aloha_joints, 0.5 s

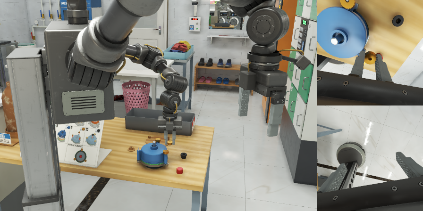R joints -19 131 19 112 -69 33 132, 416 -479 505, 0 0 -100, 0 -100 0, 110. L joints 73 30 -105 107 -71 -22 56, 430 202 129, 1 0 -100, 94 -33 1, 23. Torso joints 894. Base. Camera 30 -1045 765, 25 91 -33, 96 -26 1
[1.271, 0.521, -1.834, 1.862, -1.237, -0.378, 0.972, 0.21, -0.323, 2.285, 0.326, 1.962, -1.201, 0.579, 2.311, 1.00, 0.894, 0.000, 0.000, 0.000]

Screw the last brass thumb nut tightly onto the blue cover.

[1.335, 0.595, -2.044, 2.303, -1.225, -0.545, 2.141, 0.00, -0.324, 2.285, 0.327, 1.963, -1.201, 0.578, 2.312, 1.00, 0.894, 0.000, 0.000, 0.000]
